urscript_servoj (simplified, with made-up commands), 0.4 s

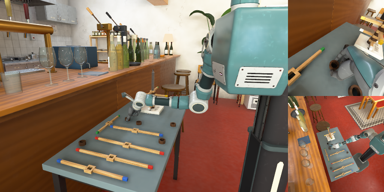R joints 3 27 6 84 -11 -64 97, 512 -477 745, 42 0 -91, 5 -100 2, 19, tips 16 23 124, 15 71 125, 6 43 74, -10 40 67, -21 39 60. Torso joints 733. Base. Camera 264 592 1215, 13 -95 -28, -99 -13 1
servoj([0.0447, 0.4722, 0.0961, 1.4739, -0.1949, -1.1113, 1.6911])
rq_move(204)
set_thumb([0.016, 0.023, 0.124])
set_index([0.015, 0.071, 0.125])
set_middle([0.006, 0.043, 0.074])
set_ring([-0.010, 0.040, 0.067])
set_little([-0.021, 0.039, 0.060])
set_torso([0.733])
set_base([0.000, 0.000, 0.0000])

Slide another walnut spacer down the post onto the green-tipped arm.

servoj([0.0431, 0.4781, 0.0945, 1.4839, -0.1891, -1.1211, 1.6909])
rq_move(248)
set_thumb([0.016, 0.038, 0.121])
set_index([0.017, 0.056, 0.121])
set_middle([0.006, 0.043, 0.071])
set_ring([-0.010, 0.040, 0.064])
set_little([-0.020, 0.039, 0.057])
